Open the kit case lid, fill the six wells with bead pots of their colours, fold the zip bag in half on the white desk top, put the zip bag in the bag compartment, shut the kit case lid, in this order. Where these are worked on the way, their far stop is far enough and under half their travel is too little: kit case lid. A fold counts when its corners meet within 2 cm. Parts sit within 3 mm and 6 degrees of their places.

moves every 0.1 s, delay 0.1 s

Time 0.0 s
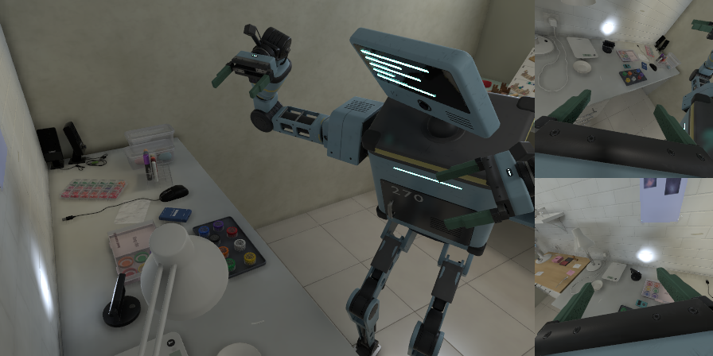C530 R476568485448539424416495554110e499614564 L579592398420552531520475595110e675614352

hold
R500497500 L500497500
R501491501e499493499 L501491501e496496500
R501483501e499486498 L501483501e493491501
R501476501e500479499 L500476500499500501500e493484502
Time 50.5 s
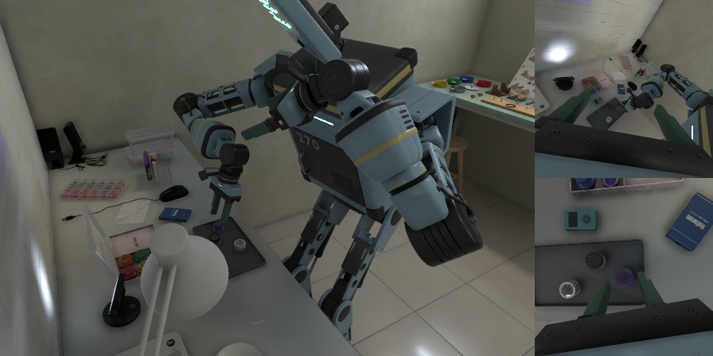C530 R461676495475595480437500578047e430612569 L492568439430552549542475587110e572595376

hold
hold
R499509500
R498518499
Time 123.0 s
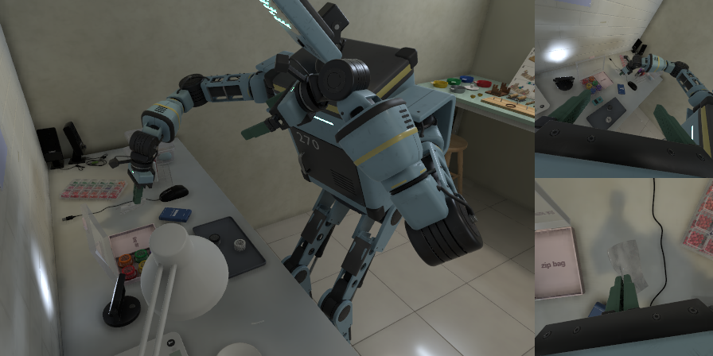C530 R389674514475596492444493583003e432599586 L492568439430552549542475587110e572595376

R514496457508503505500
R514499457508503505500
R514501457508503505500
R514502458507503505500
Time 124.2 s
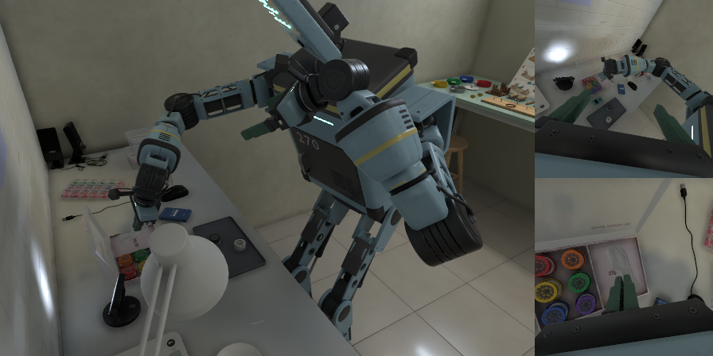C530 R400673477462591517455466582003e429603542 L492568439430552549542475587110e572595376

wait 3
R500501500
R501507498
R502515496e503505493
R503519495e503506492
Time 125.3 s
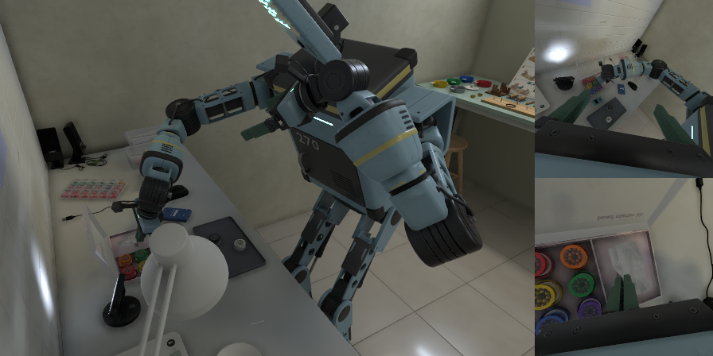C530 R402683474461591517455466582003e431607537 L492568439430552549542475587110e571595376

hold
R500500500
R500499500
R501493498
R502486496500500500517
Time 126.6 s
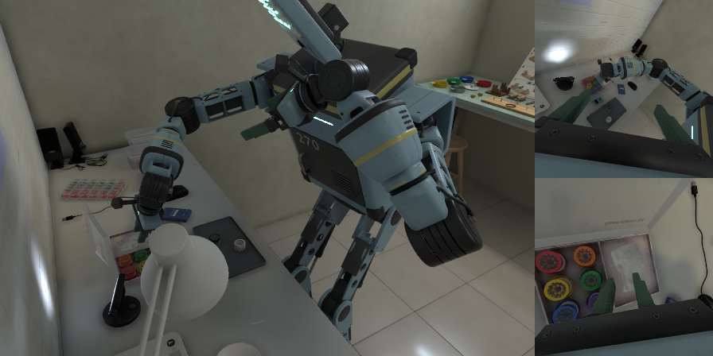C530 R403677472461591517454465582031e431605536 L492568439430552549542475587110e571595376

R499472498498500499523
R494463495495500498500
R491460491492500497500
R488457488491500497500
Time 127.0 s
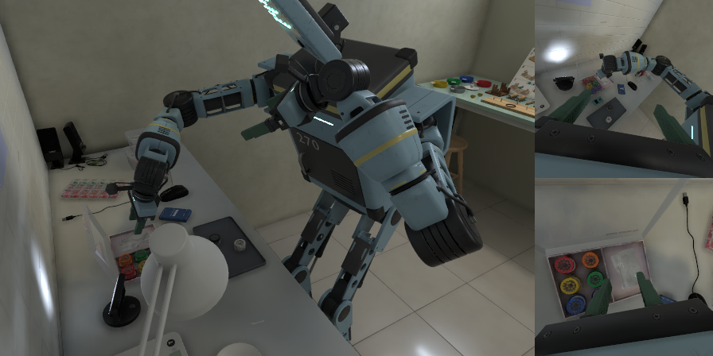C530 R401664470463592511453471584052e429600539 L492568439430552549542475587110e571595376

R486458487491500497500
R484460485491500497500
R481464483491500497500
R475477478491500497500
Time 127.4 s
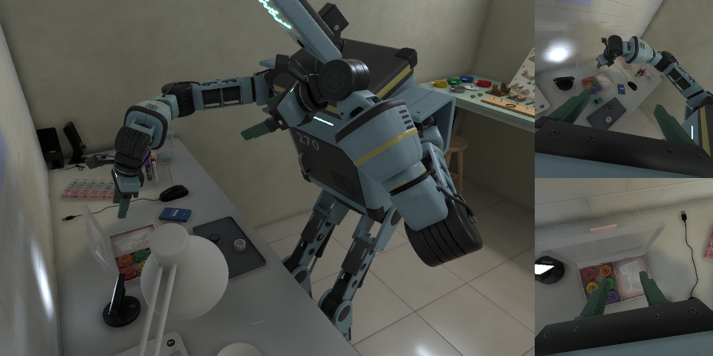C530 R394644463467595497452487587054e428591540 L492568439430552549542475587110e571595376

R469491474491500497500
R470502477492499497500
R476505483494499498500
R486504491496500500500
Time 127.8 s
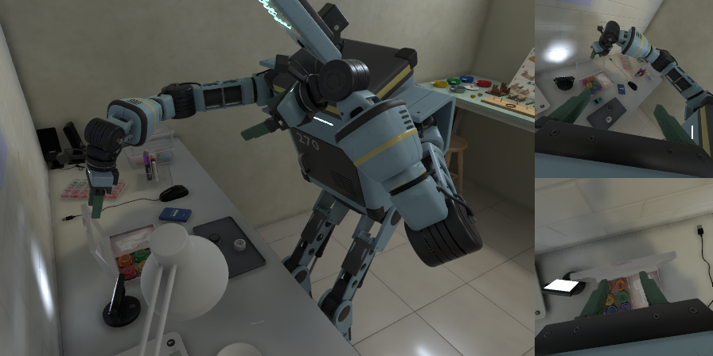C530 R381642453472595485451499587054e430592530 L492569439430552549542475587110e571595376

R494502497
hold
hold
hold
R496507498
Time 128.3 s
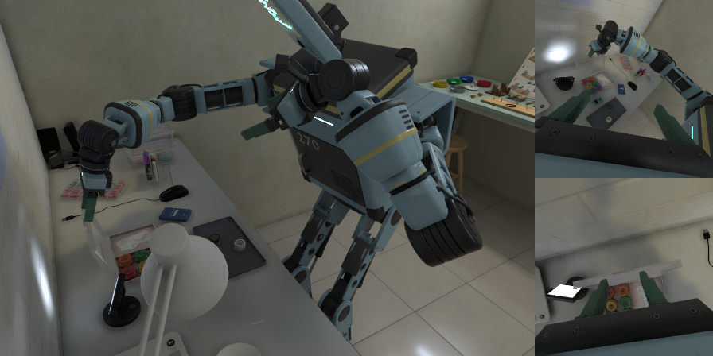C530 R380643452471594484451500587054e431592530 L492568439430552549542475587110e571595376

R492513496
R492515495
R495512497
R498507499
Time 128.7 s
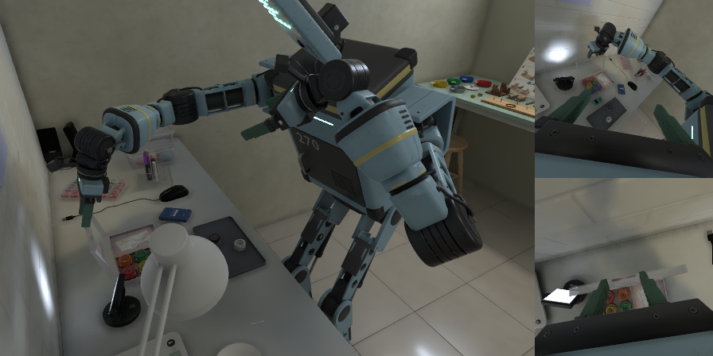C530 R377648451472595484451500587054e433594525 L492569439430552549542475587110e571595376

hold
hold
hold
R500500500501500500497
R500500500500500500496
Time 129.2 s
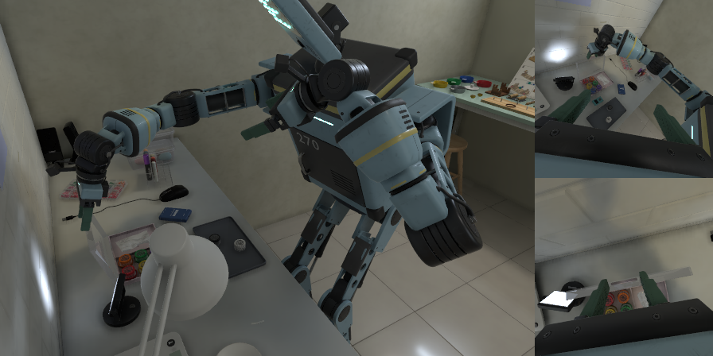C530 R376649451471594484451500587054e433595525 L492568439430552549542475587110e571595376

R500500500500500500500
R500500501500500500497
hold
R499500500500500500497
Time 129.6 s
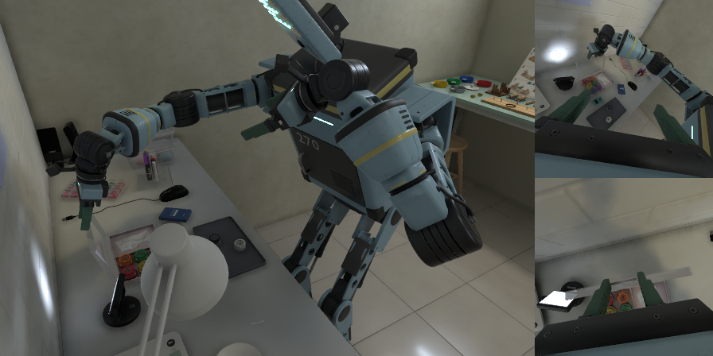C530 R377649451471594484451500587047e433595525 L492568439430552549542475587110e571595376

hold
R500500500500500500497
hold
hold
R500500500500500500496
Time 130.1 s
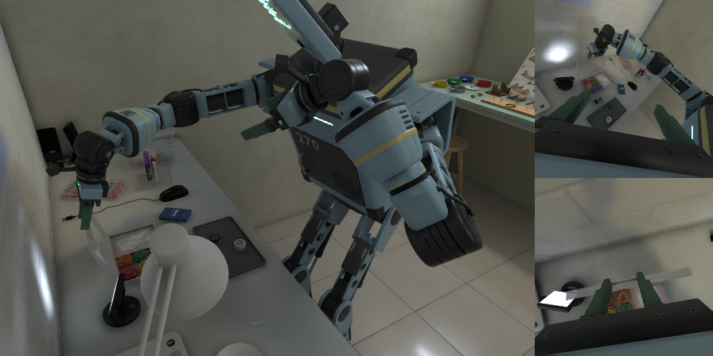C530 R376649451471594484451500587044e433595525 L492568439430552549542475587110e571595376

R500500500500500500509
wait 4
R509498505
R519495510500500501500
R527496516499500501500
R532499519499500501500e489497536
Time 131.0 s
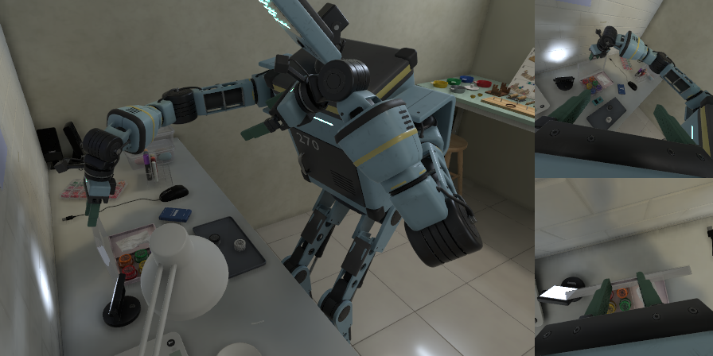C530 R384647455470594483452500588044e429595535 L492568439430552549542475587110e571595376

R534503519
R533507519500500500500
R532511518500500501500
R531515518500500501500
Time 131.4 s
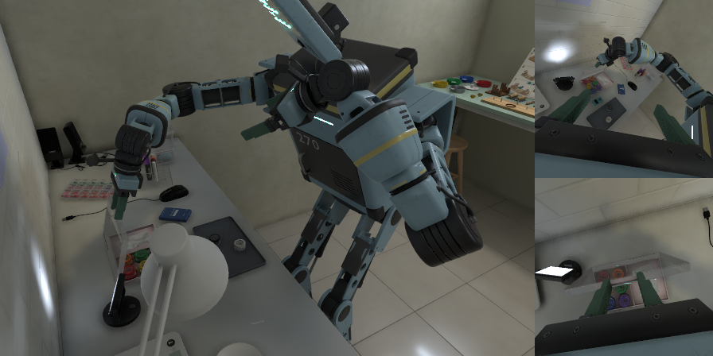C530 R397649462468593482452500588044e427594546 L492569439430552549542475587110e572595376

R529520517
R527523515499500501500
R525527514
R523529512499500501500
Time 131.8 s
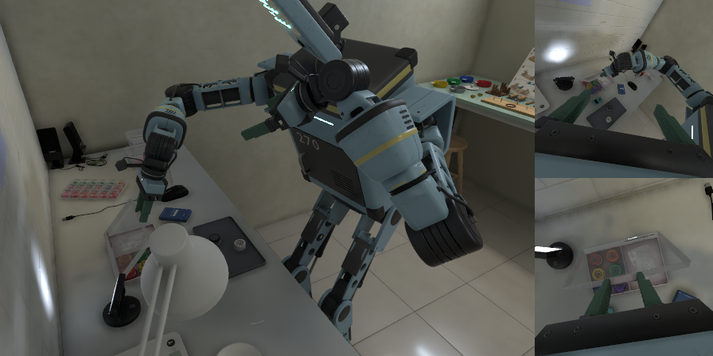C530 R410657469466592481452500588044e427598555 L492568439430552549542475587110e572595376

R519532510
R516534509500500502500e503514505
R513536508500500502500e503513503
R510535506499500501500
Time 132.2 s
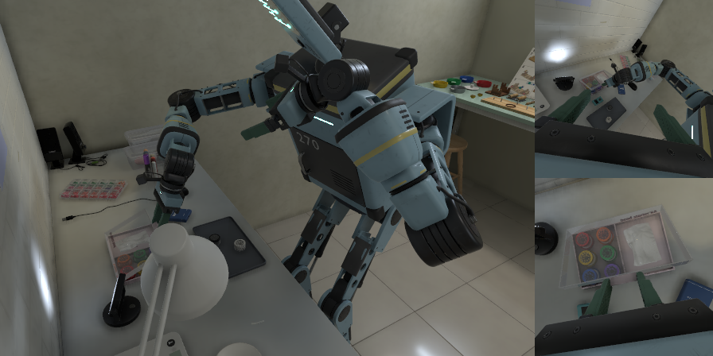C530 R418672474464591480452500588044e428605559 L492568439430552549542475587110e572595376

R506530503499500501500
R503522502500500501510
R501511501
hold
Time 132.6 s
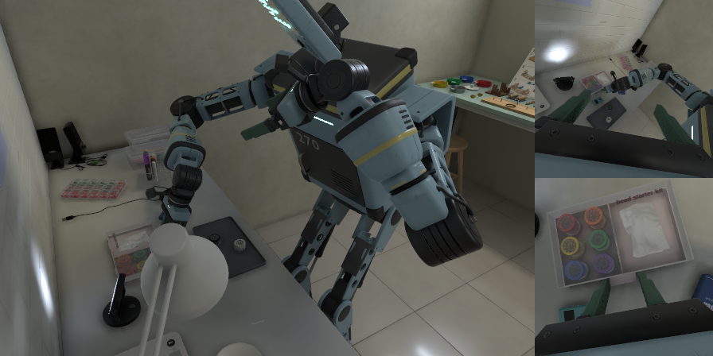C530 R421684475463591480452500588054e430612559 L492568439430552549542475587110e572595376

R500500500
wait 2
R502490501
R505478502
R507468504
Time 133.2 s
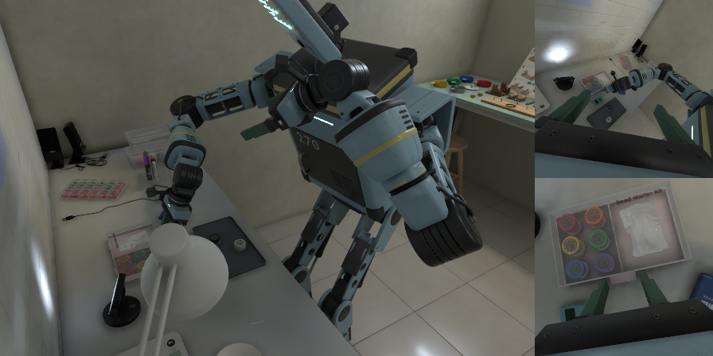C530 R421681475463591480452500588054e430611560 L492568439430552549542475587110e572595376

R510463505
R513463507e496481507
R513464508
R511470506
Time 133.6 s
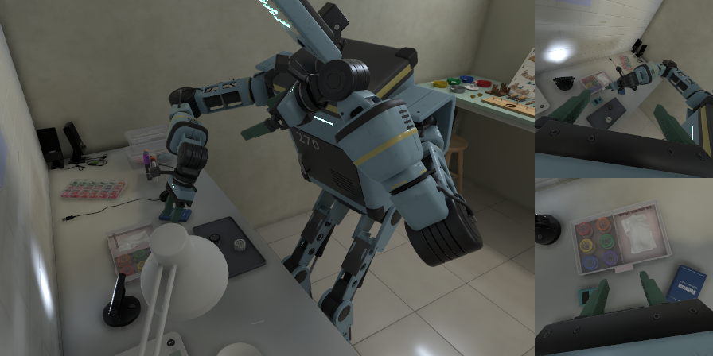C530 R426665478463591479452500588054e428604563 L492568439430552549542475587110e572595376

R508478505
R505487503
R502495500
hold
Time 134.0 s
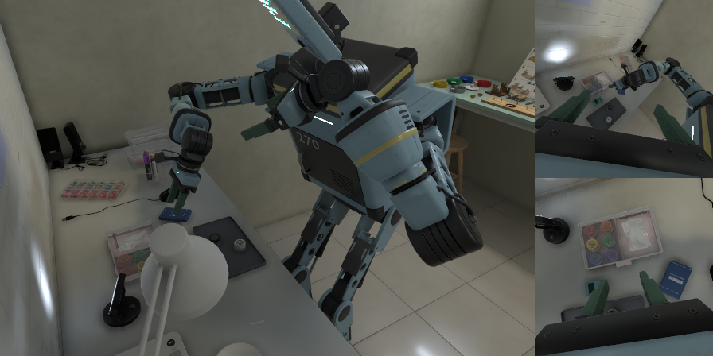C530 R429656480463591480452500588054e427600565 L492569439430552549542475587110e572595376

R500500500
hold
hold
hold
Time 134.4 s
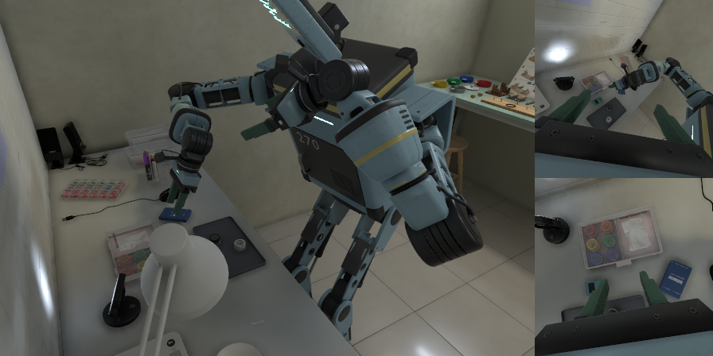C530 R429656480463591480452500588054e427600565 L492568439430552549542475587110e572595376

hold
hold
hold
hold
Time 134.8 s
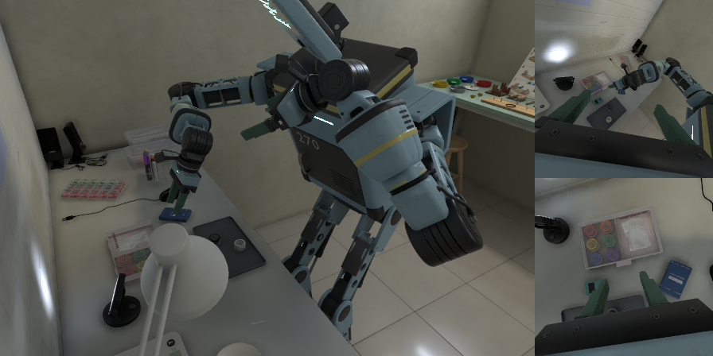C530 R429656480463591480452500588054e427600565 L492568439430552549542475587110e572595376

done
